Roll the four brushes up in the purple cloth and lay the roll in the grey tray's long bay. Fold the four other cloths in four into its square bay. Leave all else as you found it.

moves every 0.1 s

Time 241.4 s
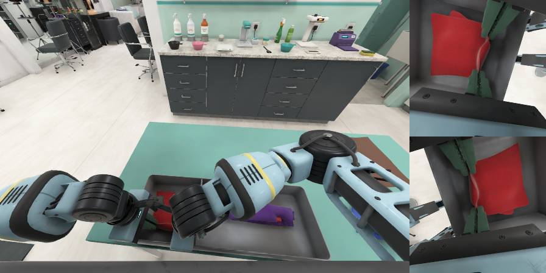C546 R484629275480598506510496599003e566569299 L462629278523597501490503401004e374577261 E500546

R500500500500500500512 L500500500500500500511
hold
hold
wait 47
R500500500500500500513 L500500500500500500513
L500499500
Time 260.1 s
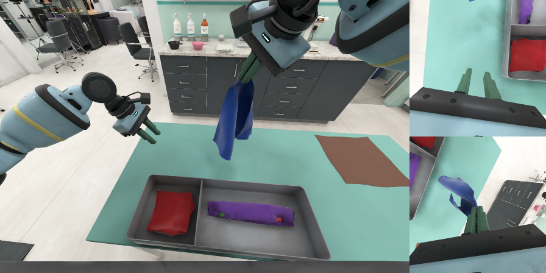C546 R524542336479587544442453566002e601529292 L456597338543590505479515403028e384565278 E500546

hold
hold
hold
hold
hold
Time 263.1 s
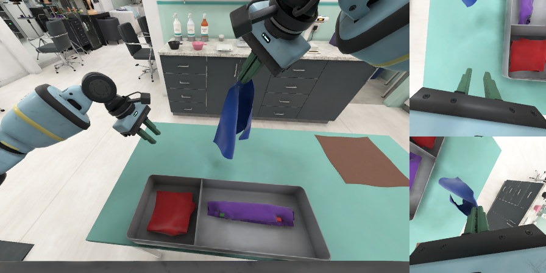C546 R524542336479587544442453566002e601529292 L456597338543590505479515403028e384565279 E500546

hold
hold
hold
hold
hold
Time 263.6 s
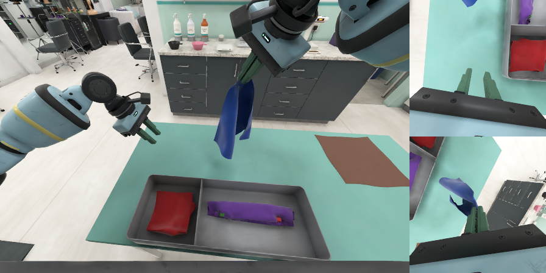C546 R524542336479587544442453566002e601529292 L456597338543590505479515403028e384565279 E500546

hold
hold
hold
hold
hold
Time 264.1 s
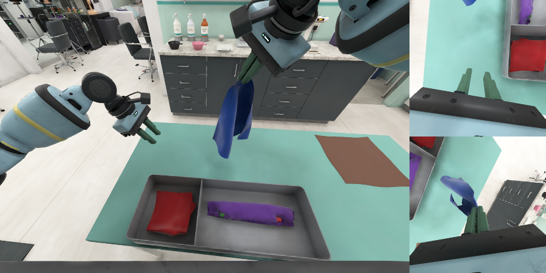C546 R524542336479587544442453566002e601529292 L456597338543590505479515403028e384565279 E500546

hold
hold
hold
hold
hold
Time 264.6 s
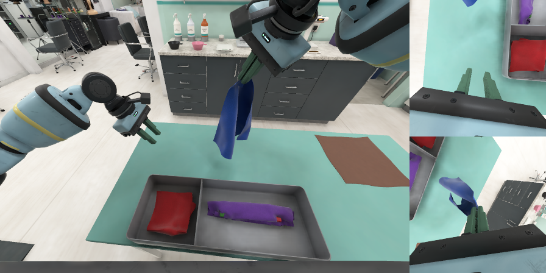C546 R524542336479587544442453566002e601529292 L456597338543590505479515403028e384565279 E500546

hold
hold
hold
hold
hold
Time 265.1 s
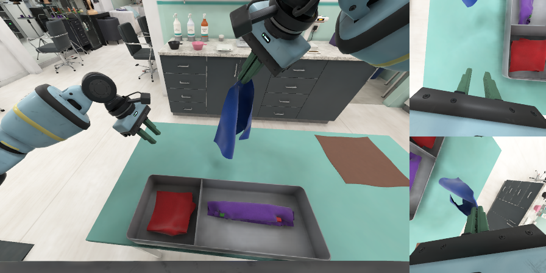C546 R524542336479587544442453566002e601529292 L456597338543590505479515403028e384565279 E500546

hold
hold
hold
hold
hold
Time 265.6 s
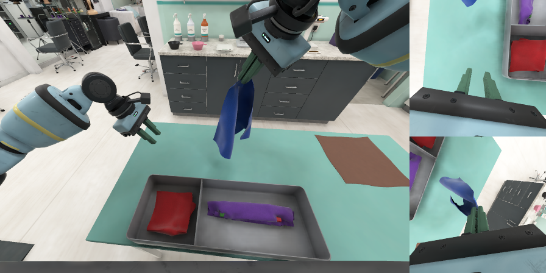C546 R524542336479587544442453566002e601529292 L456597338543590505479515403028e384565279 E500546

hold
hold
hold
hold
hold
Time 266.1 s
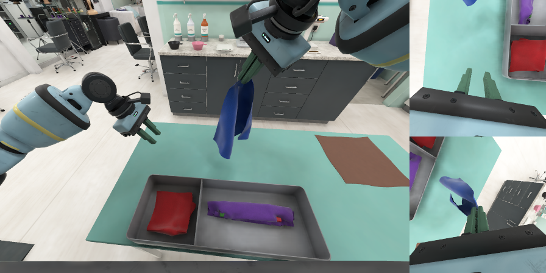C546 R524542336479587544442453566002e601529292 L456597338543590505479515403028e384565279 E500546

hold
hold
hold
hold
hold
R499500501500497500500 L505499500499501497500
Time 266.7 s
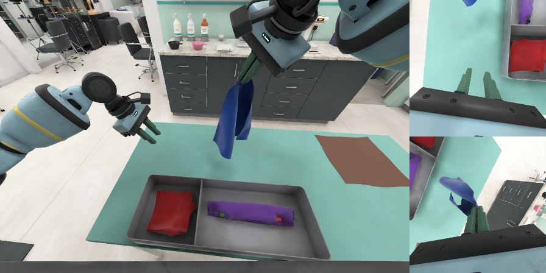C546 R524542336479587544441453566002e601529292 L456597338543590505479515403028e384565279 E500546

R499500502500493500500 L511498500498502494500
R500499503500490500500 L517498499496502492500
R501499504500488500500 L521497499495503490500
R500499505500487500500 L523497499494503489500
R499499505500486500500 L523497499494503489500
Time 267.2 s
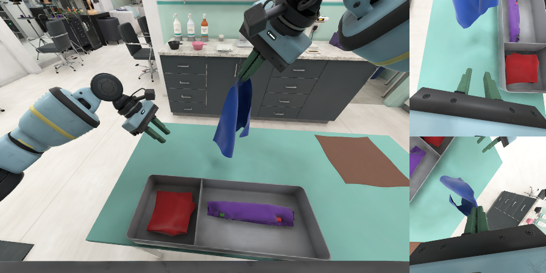C546 R524542338470587539429453552002e602531292 L467596338558581495477511403028e388568281 E500546

R499498504500487500500 L522496499495503489500e510506505
R500499504500487500500 L522496499495502488500
R500499504501487500500 L522497499495502489500
R500499504500487500500 L523497499494503489503
R500498504500487500500 L522496500494503489500
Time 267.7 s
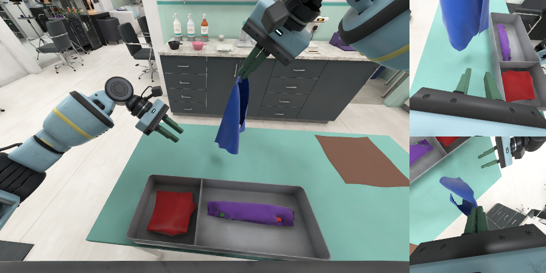C546 R524541340462587530419453534002e602533292 L479594337573567484474506404031e395573284 E500546

R500499504500486500500 L521496500495503488500
R500499504500487500500 L521496499495503488500
R500499504500487500500 L522496499495503489500
R500499504501487500500 L522495499495502489500
R501499504501487500500 L521495499494502489500
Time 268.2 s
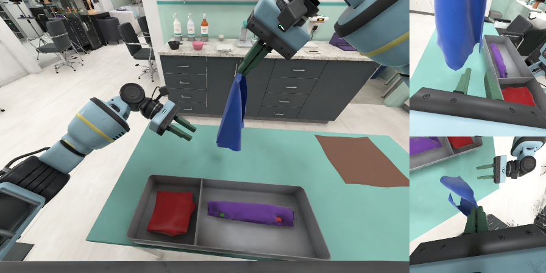C546 R524541342455587520413452512002e600534293 L491592337584548475470503405031e404579286 E500546

R501499503500487500500 L520496500494503489500
R500499503500487500500 L521496500495503489500e518507504
R500499504500488499500 L519496500495502490500
R500499503500490499500 L516496500496502491500
R500499502500492500500 L512497500497502493500
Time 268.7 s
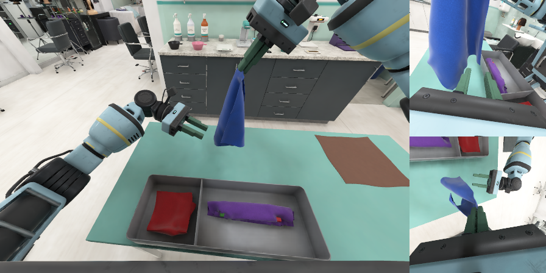C546 R524540344452587510412453493002e597535295 L501590337590529467466501406031e413583288 E500546

R500499501500494500500 L508498499498501495500
R501500501 L504499500
hold
R500500500 L500500500
hold
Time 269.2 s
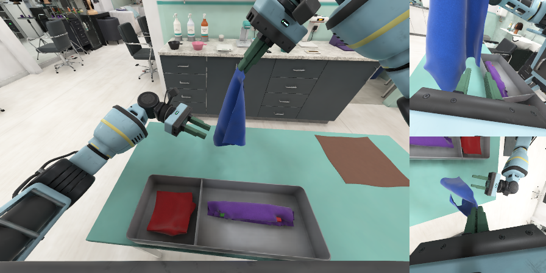C546 R524540344452587508412453490002e596534295 L502589337591526467465501406031e416584288 E500546

hold
hold
hold
hold
hold
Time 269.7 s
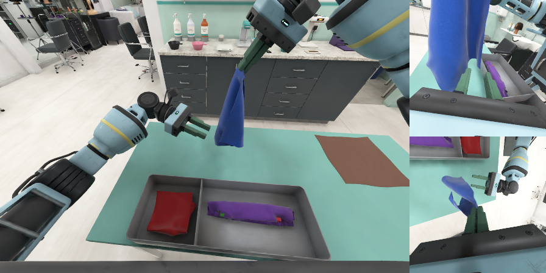C546 R524540344452587508412453490002e596534295 L502589337591526467465501406031e415584288 E500546

hold
hold
hold
hold
hold
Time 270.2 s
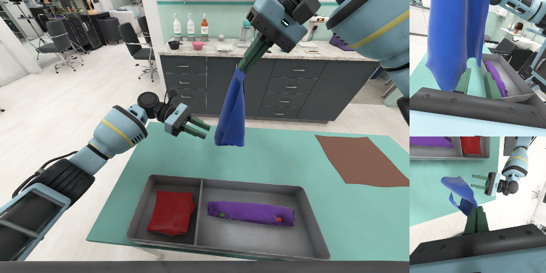C546 R524540344452587508412453490002e596534295 L502589337591526467465501406031e415584288 E500546

hold
hold
hold
hold
hold
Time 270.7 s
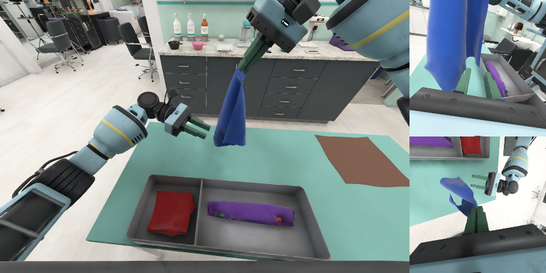C546 R524540344452587508412453490002e596534295 L502589337591526467465501406031e415584288 E500546

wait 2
L504501498
L509502496
L514503494
L516503493
L518504493499500500500
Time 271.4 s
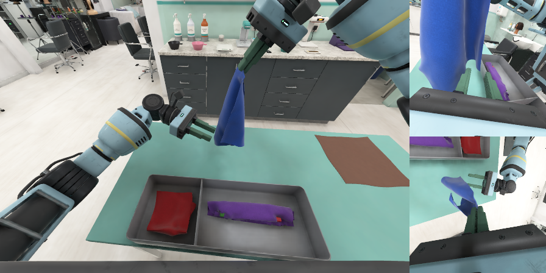C546 R524540344452587508412453490002e596534295 L507590335591526467465501406031e417586288 E500546

L518504493
L518504492
L517503492
L515503493e505500501
L513503495e504499501
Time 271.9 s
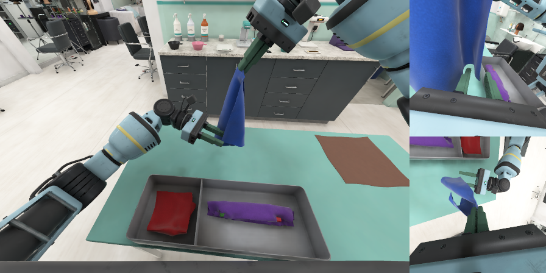C546 R524540344452587508412453490002e596534295 L517592331591526466465500406031e421588288 E500546

L510502496e504501501
L507502496
L504501498
hold
hold
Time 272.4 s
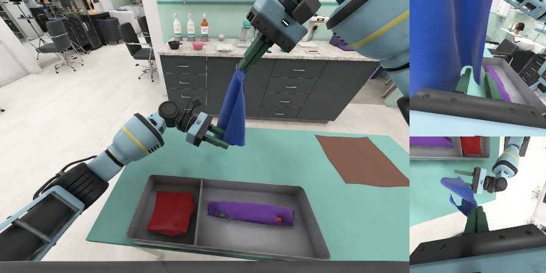C546 R524540344452587508412453490002e596534295 L520593330591526466465500406031e423588288 E500546

hold
L500500500500500500494
hold
L500500500500500500494
hold
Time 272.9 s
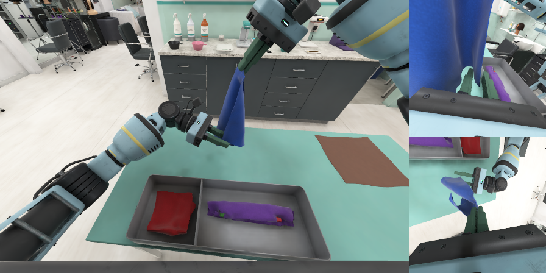C546 R524540344452587508412453490002e596534295 L520593330591526466465500406021e423588288 E500546

L500500500500500500495
hold
L500499500500500500494
hold
L500500500500500500497
